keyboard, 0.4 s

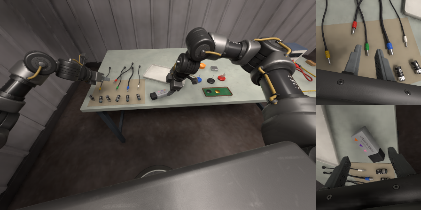R 63 419 451, -26 91 33, -1 34 -94, 72. L -319 408 516, 25 72 64, 94 -4 -33, 27. Camera 532, 0 79 61, 100 0 0

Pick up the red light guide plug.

R> a46 f19 w5 k1 q6 l15 L> a5 f22 w36 k4 q2 j3
